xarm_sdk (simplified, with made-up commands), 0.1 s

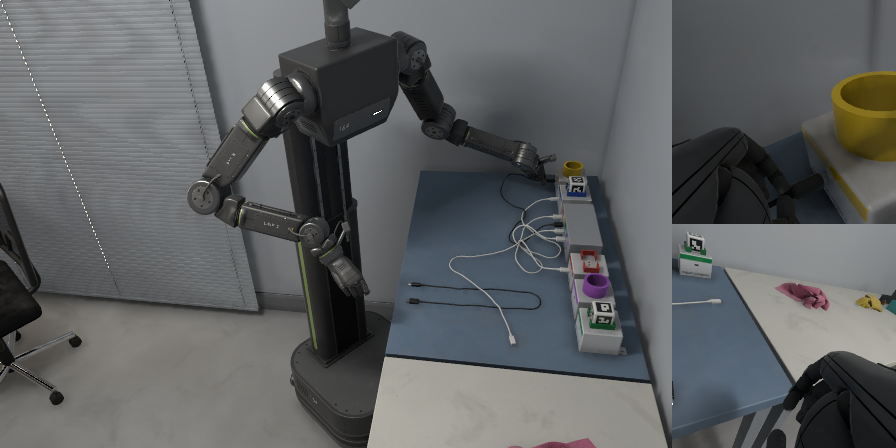R 313 -197 106, 6 34 -94, 98 -17 0, 10, tips 14 23 91, 14 56 92, 5 37 62, -8 34 55, -18 33 50. L 276 655 32, 34 27 -90, 63 -78 1, 0, tips 13 -32 90, 16 -44 92, 6 -37 57, -8 -33 51, -18 -33 46. Base. Camera 1237 -909 1152, -67 47 -58, 62 78 -9
right.set_servo_cartesian([313.3, -196.9, 106.2, 179.9, -20.2, 80.0])
right.set_gripper_position(109)
right.move_thumb(14.2, 23.1, 90.7)
right.move_index(14.4, 55.6, 91.6)
right.move_middle(5.4, 36.6, 62.2)
right.move_ring(-8.1, 33.7, 55.4)
right.move_little(-18.3, 33.2, 49.7)
left.set_servo_cartesian([275.7, 655.2, 32.0, 179.6, -25.5, 39.3])
left.set_gripper_position(0)
left.move_thumb(13.4, -31.6, 89.6)
left.move_index(16.0, -44.1, 91.5)
left.move_middle(5.6, -36.6, 56.9)
left.move_ring(-8.1, -33.3, 50.8)
left.move_little(-17.7, -33.1, 46.1)
base.move(0.0, 0.0, 0.0)

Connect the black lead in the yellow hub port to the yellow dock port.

right.set_servo_cartesian([314.0, -196.5, 106.0, 180.1, -20.1, 80.0])
right.move_thumb(14.3, 23.2, 91.4)
right.move_index(14.3, 55.7, 91.6)
right.move_middle(5.4, 36.7, 62.4)
right.move_ring(-8.3, 34.0, 54.7)
right.move_little(-18.1, 33.2, 49.4)
left.set_servo_cartesian([283.6, 660.0, 33.2, 179.7, -25.6, 39.0])
left.set_gripper_position(2)
left.move_thumb(16.6, -45.9, 81.5)
left.move_index(19.2, -29.9, 81.0)
left.move_middle(5.6, -36.6, 55.5)
left.move_ring(-8.1, -33.3, 49.5)
left.move_little(-17.4, -33.0, 45.3)
base.move(0.1, 0.1, 0.0)
